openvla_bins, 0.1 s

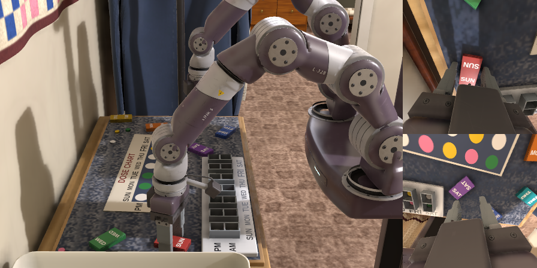R -2 -46 1452, -1 90 43, -36 -40 84, 41. L -63 221 1073, 0 90 43, 33 -40 86, 51. Base. Camera 1466, 0 -90 -43

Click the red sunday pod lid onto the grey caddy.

128 128 128 128 128 128 110 128 129 128 128 128 127 140 128 128 128
